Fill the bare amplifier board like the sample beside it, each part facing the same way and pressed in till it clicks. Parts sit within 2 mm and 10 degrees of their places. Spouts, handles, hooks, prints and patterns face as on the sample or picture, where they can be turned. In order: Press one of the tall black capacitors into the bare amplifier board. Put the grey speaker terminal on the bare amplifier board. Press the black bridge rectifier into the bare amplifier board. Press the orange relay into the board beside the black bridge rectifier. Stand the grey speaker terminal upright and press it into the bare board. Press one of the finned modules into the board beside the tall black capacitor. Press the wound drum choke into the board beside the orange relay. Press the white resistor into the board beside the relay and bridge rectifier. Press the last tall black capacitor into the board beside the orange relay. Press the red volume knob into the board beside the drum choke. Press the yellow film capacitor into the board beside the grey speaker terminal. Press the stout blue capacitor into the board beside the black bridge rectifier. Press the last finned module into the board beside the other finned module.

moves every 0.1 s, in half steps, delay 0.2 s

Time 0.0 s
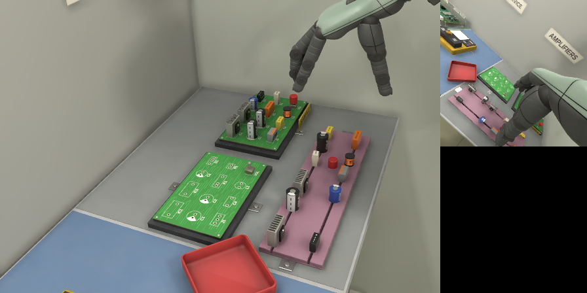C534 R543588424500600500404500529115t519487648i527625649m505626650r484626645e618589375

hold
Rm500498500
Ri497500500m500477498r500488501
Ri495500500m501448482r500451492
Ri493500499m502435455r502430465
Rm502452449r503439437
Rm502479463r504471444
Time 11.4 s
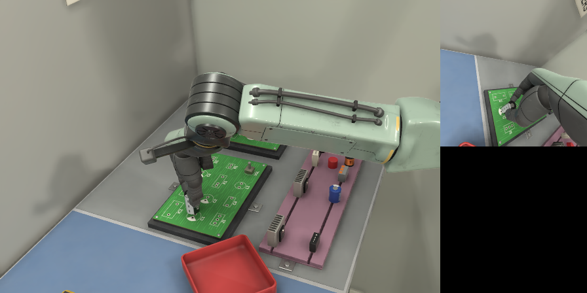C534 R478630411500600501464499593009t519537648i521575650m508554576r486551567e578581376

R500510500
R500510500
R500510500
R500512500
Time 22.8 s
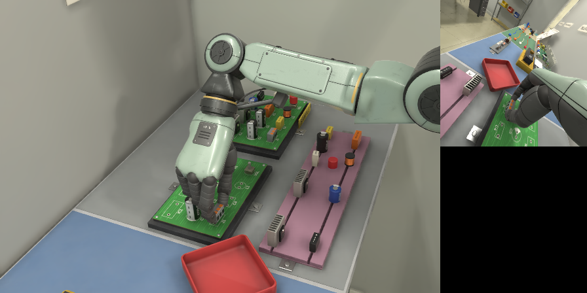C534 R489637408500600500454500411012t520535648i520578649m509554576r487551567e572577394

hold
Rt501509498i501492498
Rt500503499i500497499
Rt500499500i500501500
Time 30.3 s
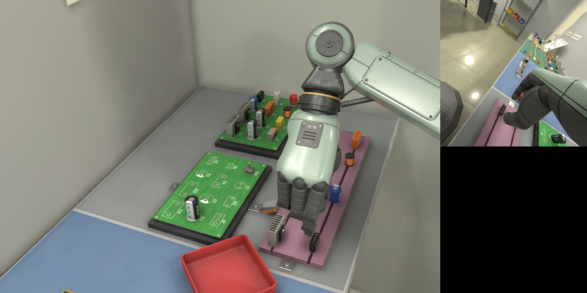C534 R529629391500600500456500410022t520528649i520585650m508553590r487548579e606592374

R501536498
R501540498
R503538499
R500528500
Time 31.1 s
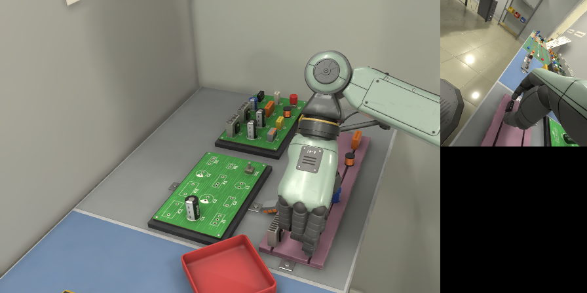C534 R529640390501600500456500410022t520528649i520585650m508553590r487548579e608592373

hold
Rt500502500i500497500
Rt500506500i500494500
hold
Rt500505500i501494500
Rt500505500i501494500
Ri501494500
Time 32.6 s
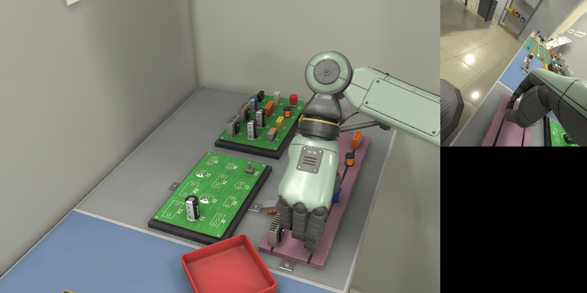C534 R529640390501600500456500410011t520535648i521576650m508553585r487548575e608592373

R492450514500522500500m500500496r500501497
R484448523500538500500
R477458535500554500500m500500497r500501497
R471474545500566500500
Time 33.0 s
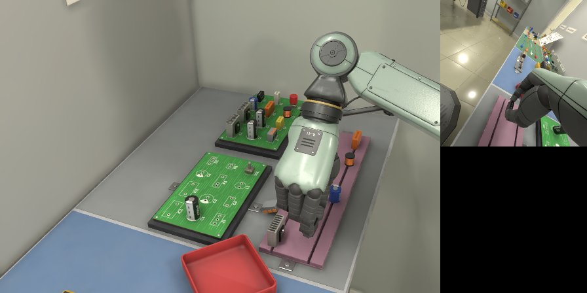C534 R528631393500600500445500416011t520535648i521577650m508553579r487549571e608592373

R465490551502572501500m500501498r500501498
R464498553502574501500
R466500554502574501500m500501498r500501499
R466502554502574501500
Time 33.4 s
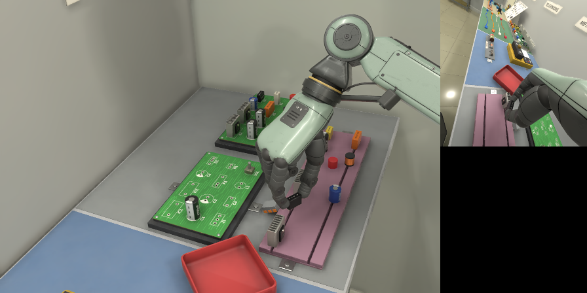C534 R521626403501600500411500454011t520535648i521577650m508553577r487550568e610592371

R467502552502572501500
R466500550502570501500
R467500548502566501500
R468500546503564499500
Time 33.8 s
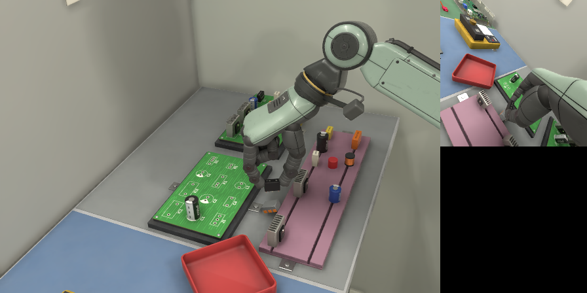C534 R513626414501600499400501508011t520535648i521577650m508554575r487551568e611592370

R468502546503566499500
R468502546503566499500
R467502548503566499500
R466500550503568499500
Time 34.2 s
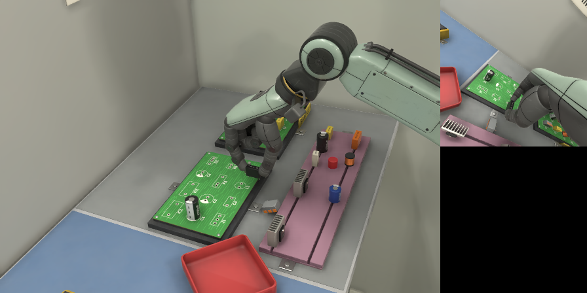C534 R505626425500600499417501556011t520535648i521577650m508554575r487551568e607592373

R465500551503572499500
R464502553503574499500
R463502555503576499500
R464502553501574498500
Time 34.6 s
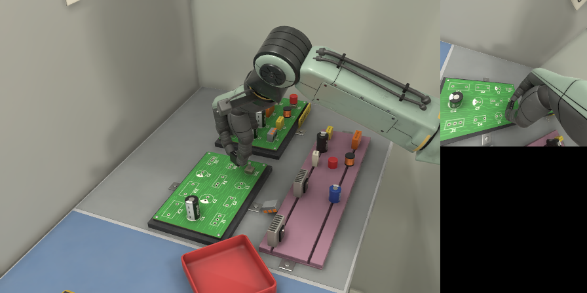C534 R498626436500600499458501591011t520535648i521577650m508554575r487551568e594591379

R467508548501568498500
R471516545501564498500
R475526538501558498500
R479532532501548498500
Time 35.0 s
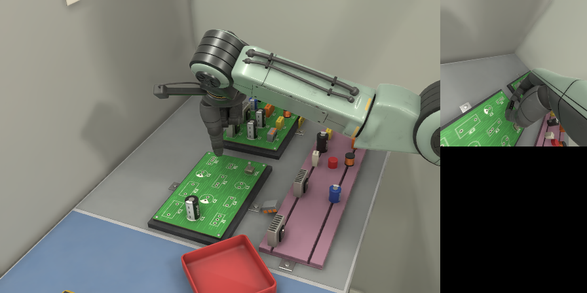C534 R490628447499600500511501599011t520535648i521577650m508554575r487551568e573586386

R486526520501532498500
R494514510500516500500
R501506503500506500500
hold
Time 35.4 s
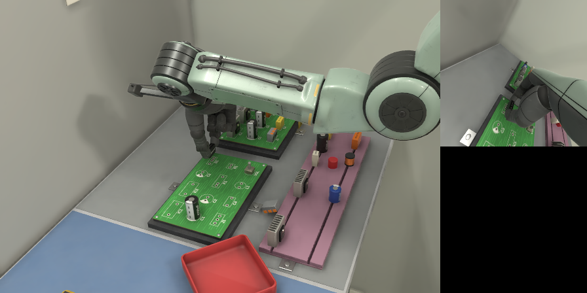C534 R486634453500600500542500591011t520535648i521577650m508554575r487551568e558578393

hold
hold
hold
hold
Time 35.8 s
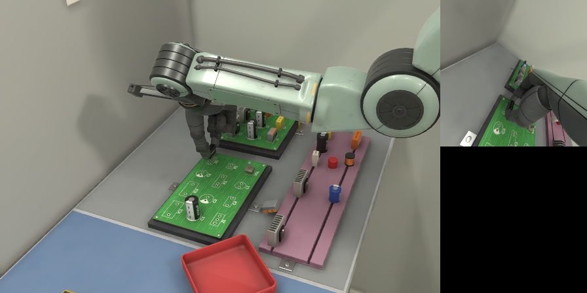C534 R486634453500600500543500590011t520535648i521577650m508554575r487551568e557577393

R500500500
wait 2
R500502500500502500500
R500502500500504500500
R500506500500504500500
R501508498
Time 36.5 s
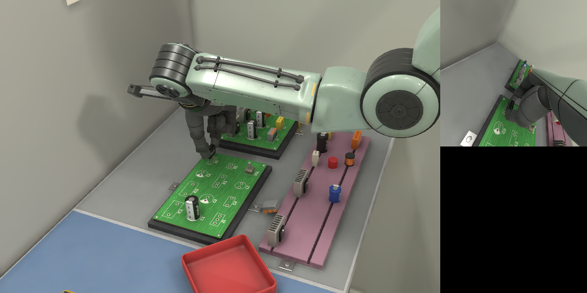C534 R486635453500600500544500590011t520535648i521577650m508554575r487551568e556577393

R503508499
R502510501
R500510500
R500508500
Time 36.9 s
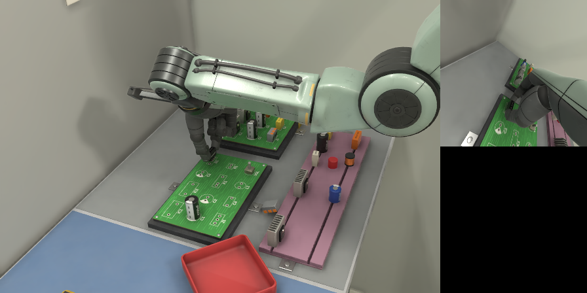C534 R486636453500600500545500589011t520535648i521577650m508554575r487551568e556577393

R500504500
R500502500
hold
hold
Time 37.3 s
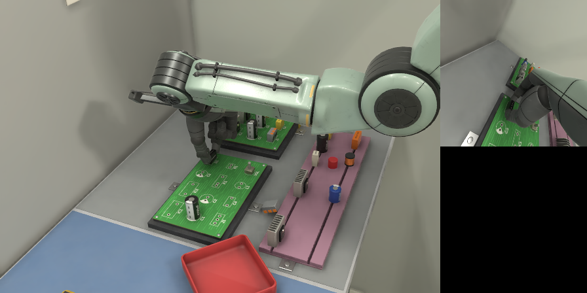C534 R486638453500600500545500589011t520535648i521577650m508554575r487551568e556576393

Rt501506499i501494498
Rt500501500i500499500
Rt500499500i500501500
Ri500501500
Rt500499500i500501500
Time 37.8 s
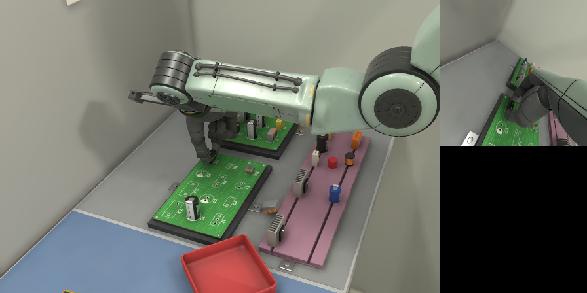C534 R486638453500600500545500589012t520534648i521577650m508554575r487551568e556576393

Rt500499500i500501500
Rt500498500i499502500
Rt500497500
Rt500498500i500502500m500500501r500500501
Rt501500500m500499506r500498505
R500498500t500501500m500498509r500499506
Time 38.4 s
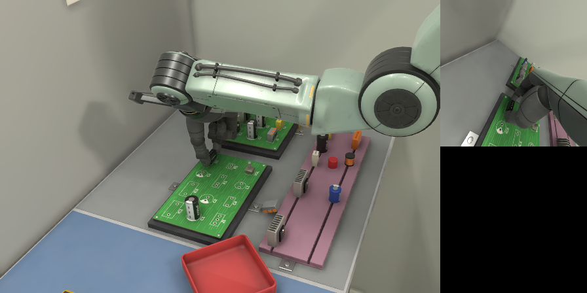C534 R486638453500600500545500589017t519531648i520580650m508554575r487551568e556576393

R500494500m500498509r500499506
R500490500m500500507r500499506
R500484500m500501505r500499506
R500482500m500500503r500499504
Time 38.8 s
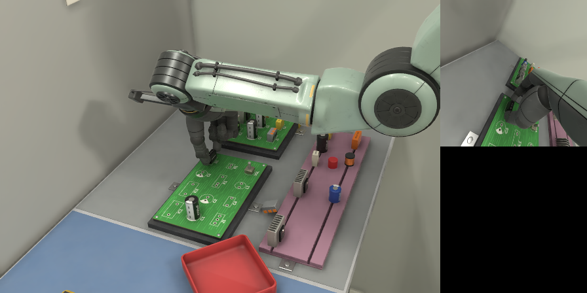C534 R486637453500600500545500589016t520531648i520581650m508551585r487550574e556576393

R500486500m500500503
R500492500
Rr500500501
hold
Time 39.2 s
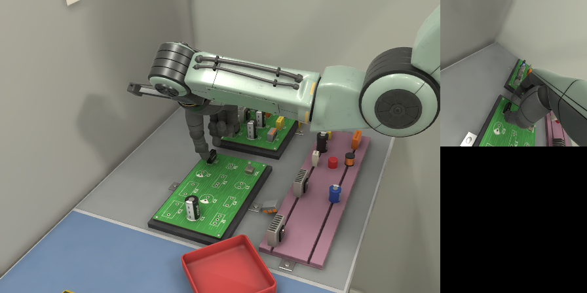C534 R486634453500600500545500589016t520531648i520581650m508552589r487549579e556577393

hold
Rt500503500i500496500
Rt500504500i500494500
Rt500504500
Rt500504500i501494500
Rt500503500i501494500
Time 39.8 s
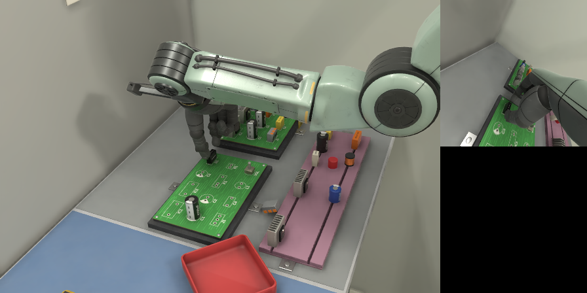C534 R486634453500600500545500589013t520533648i520578650m508552590r487549580e556577393

Rt500503500i501494500
Rt500504500i501494500
Ri501494500
Rt499504500i500494500
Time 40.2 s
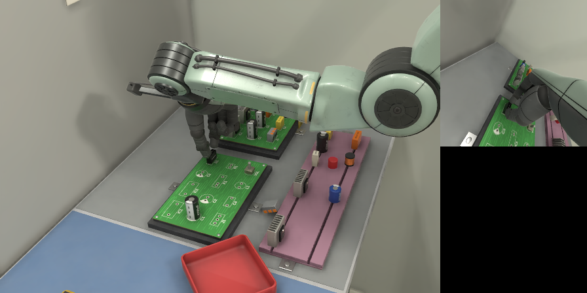C534 R486634453500600500545500589005t520537649i521571651m508552590r487549580e556577393

Rt499504500i500494500
Rt500504500i500499499
Rt500504500
R500504500t500504500
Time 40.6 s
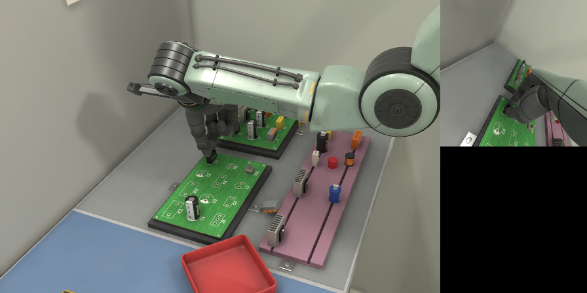C534 R486634453500600500545500589000t519542649i522565651m508552590r487549580e556577393

R502508501t500505500
R502512501t500505500
R503520499t500503499i500499500
R504528498t501511496i502487495m500500498r500500498
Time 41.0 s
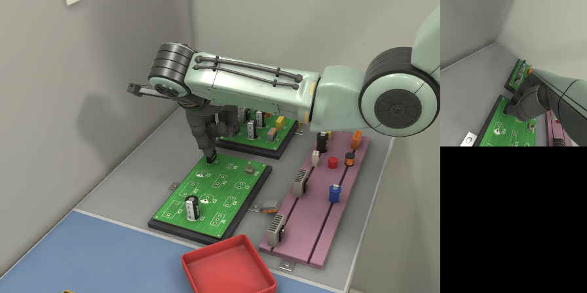C534 R486634454500600500545500589000t519545649i523561650m508552590r487549580e556576393

R505538496t502518493i503482492m500499496r500500496
R505544496t503521493i504480492
R503544495m500500496r500500496
R501536498t501521493m500500496r500500497
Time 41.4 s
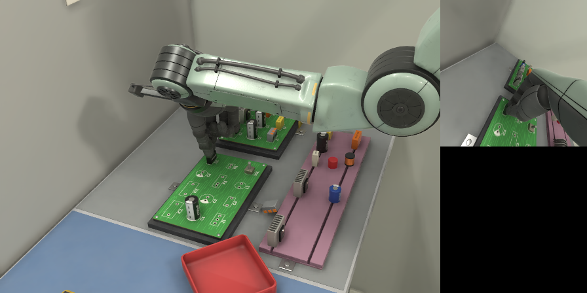C534 R486635454499600502546499589000t519544649i524558649m508552588r487549578e556576393

R507522497m500500496r500500497
R507510497m500500496r500500497
R504498498m500500496r500501497
R504492498t503510497i500499499m500501497r500501497
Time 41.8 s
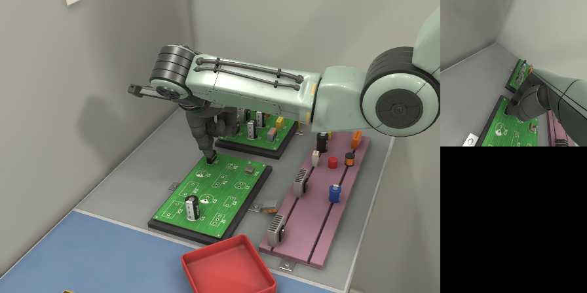C534 R485635454499600501545500589000t517545649i523556648m508551583r487549574e556577393

Rt503509498i500499500m500501499r500501499
Rm500501502r500500501
Rt504519493i503485494m500501500r500501500
Rt504519493m500501498r500501498
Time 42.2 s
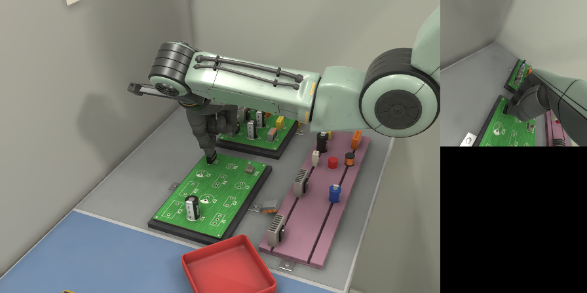C534 R486634453500600500545500589000t517546649i523559649m508552579r487550570e556577393

hold
R500498500t504517494m500500498
R502494501t503507497i498494497m500499502r500499502
R506486501t501486500i496514501m500500507r500499506
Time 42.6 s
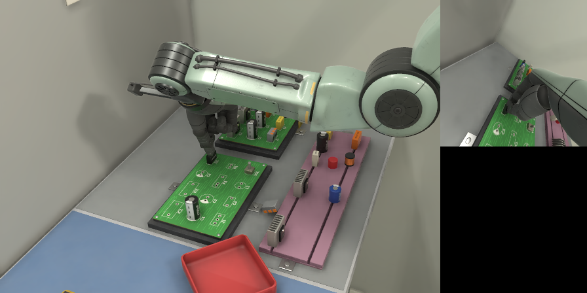C534 R486634454500600500545500589000t518548648i526559650m508553578r487551569e556577393

R522476502t501475500i495532501m500498510r500497508
R544470505i496531501m499499509r500498508
R572478508t500483500i497521500m499500506r500499505
R594490510
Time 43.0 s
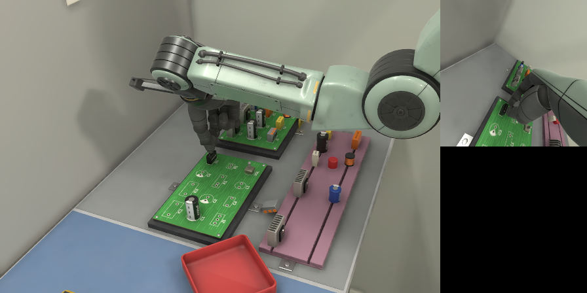C534 R488631454500600500545500589005t519537648i523571650m508552584r487549574e558578393

R609498512t500497500m500501501
R617500511500502500500
R618502512
R617502511
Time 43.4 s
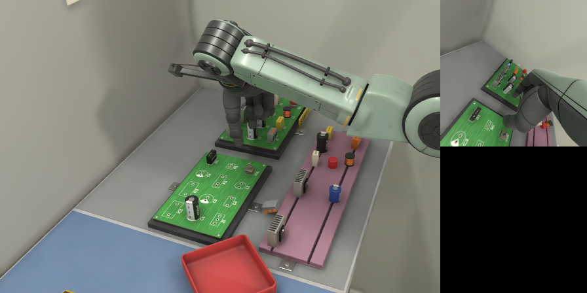C534 R508627457500600500545500589032t519521648i520591650m508552590r487548579e574586390

R617502511t500501500i499499499
R617502511
R617502511
R609500512
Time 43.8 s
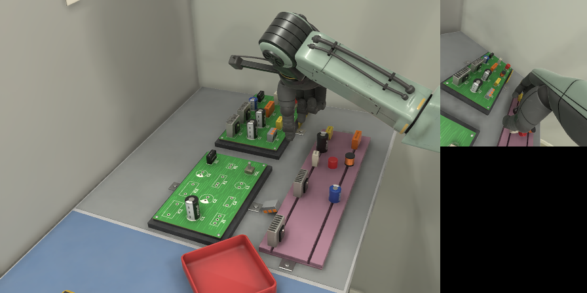C534 R534628460499600500546501589032t519521648i520591650m508552590r487548579e593591383

R590500509501500498500
R570502507
R542502504
R518500501
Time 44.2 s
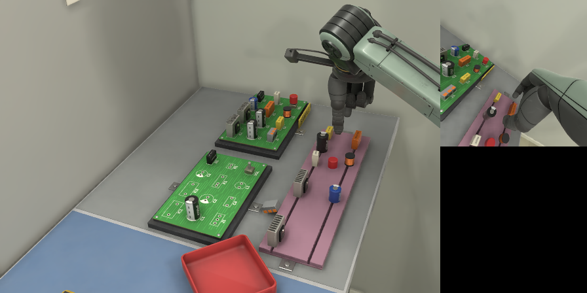C534 R558628463499600500546501589031t519521648i519591649m508552590r487548579e606592374

R505500503
hold
hold
hold
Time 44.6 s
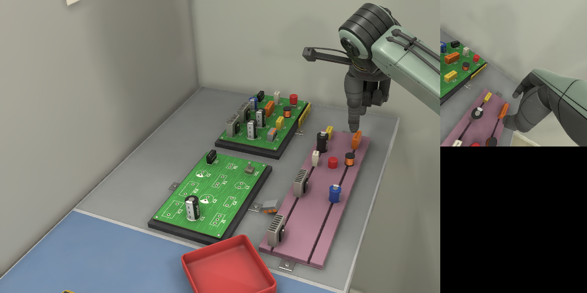C534 R564628463500600500546500589031t519521648i519591649m508553590r487548579e609592372

hold
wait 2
R501504498
R501510498500498500500
R503524499500496500500
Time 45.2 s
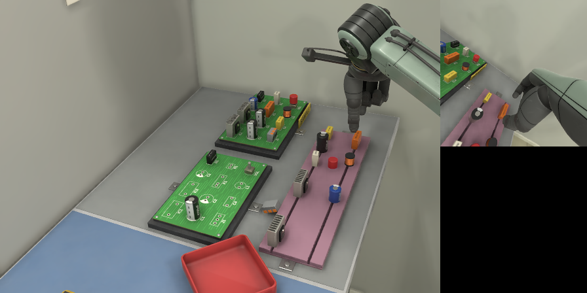C534 R564628464500600500546500589031t519521648i519591649m508553590r487548579e609592372

R503536499
R503540499500498500500
R500538500
R500526500
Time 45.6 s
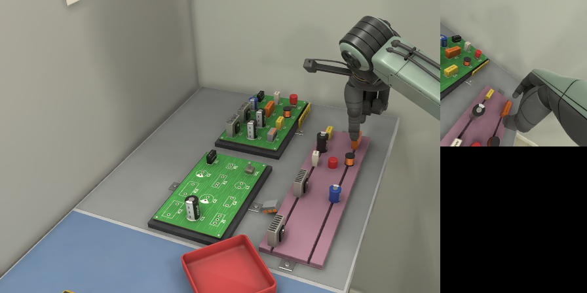C534 R564634463500600500544500590031t519521648i519591649m508553590r487548579e610592370

R500512500
R500506500
R500502500
hold
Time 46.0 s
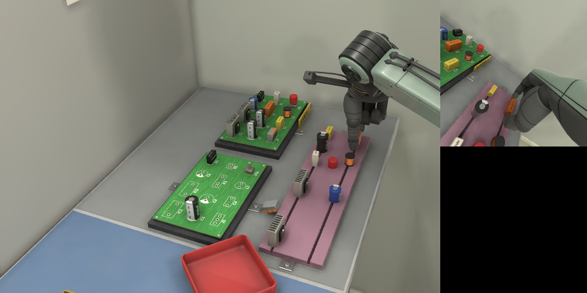C534 R564639463500600500543500590031t519521648i519591649m508553590r487548579e611592369

hold
Rt500503500i500498500
Rt500504500i500496500
Rt500504500
Rt500504500i500496500
Rt500503500i500496500
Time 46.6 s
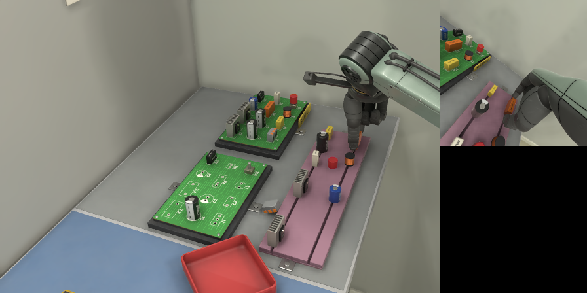C534 R564639463500600500543500590028t519523648i520589650m508552590r487548579e611592369

Rt500503500
Rt500503500i500497500
Rt500504500i500496500
Rt500499500i500501500
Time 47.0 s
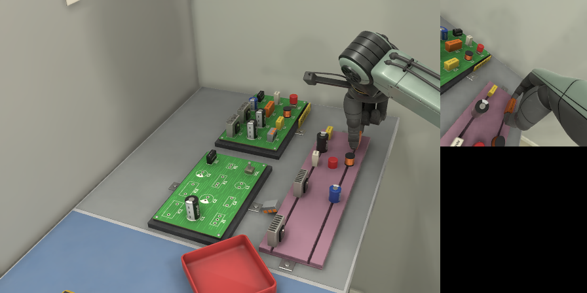C534 R564639463500600500543500590022t519528649i520585650m508552590r487548579e611592369

Rt500503499i500496499m500500499
Rt501508498i501491498m500500496r500500497
Rt501512498i501488498r500500496
R500496500m500500496
R500490500t501512498m500500496r500500496
R494478499i502489498m500500496
